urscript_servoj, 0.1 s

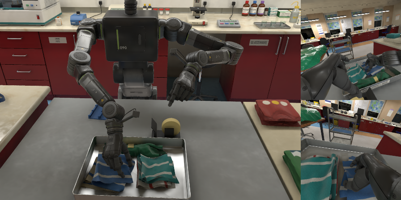R joints 82 1 -109 43 49 -35 101, 715 26 823, 23 39 -89, 94 -33 10, 32, tips 16 14 124, 15 79 126, 6 43 74, -10 40 66, -21 39 59. L joints 60 64 -55 116 52 -40 64, 536 189 1011, 29 -53 -80, -94 0 -34, 72, tips 15 12 123, 15 -105 124, 6 -44 74, -10 -40 66, -21 -39 60. Torso joints 277. Base. Camera 1395 132 1520, -86 -2 -51, -2 100 0
servoj([1.4351, 0.0113, -1.9027, 0.7490, 0.8517, -0.6132, 1.7699]) # right
rq_move(170) # right
set_thumb([0.016, 0.014, 0.124]) # right
set_index([0.015, 0.079, 0.126]) # right
set_middle([0.006, 0.043, 0.074]) # right
set_ring([-0.010, 0.040, 0.066]) # right
set_little([-0.021, 0.039, 0.059]) # right
servoj([1.0426, 1.1085, -0.9629, 2.0285, 0.9012, -0.7045, 1.1125]) # left
rq_move(65) # left
set_thumb([0.015, 0.012, 0.123]) # left
set_index([0.015, -0.105, 0.124]) # left
set_middle([0.006, -0.044, 0.074]) # left
set_ring([-0.010, -0.040, 0.066]) # left
set_little([-0.021, -0.039, 0.060]) # left
set_torso([0.277])
set_base([0.000, 0.000, 0.0000])

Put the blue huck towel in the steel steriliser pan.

servoj([1.4399, 0.0147, -1.9003, 0.7575, 0.8493, -0.6200, 1.7708]) # right
set_thumb([0.015, 0.015, 0.124]) # right
set_index([0.015, 0.078, 0.126]) # right
set_middle([0.006, 0.044, 0.073]) # right
set_little([-0.022, 0.039, 0.059]) # right
set_middle([0.006, -0.043, 0.074]) # left
set_base([0.000, 0.000, 0.0001])
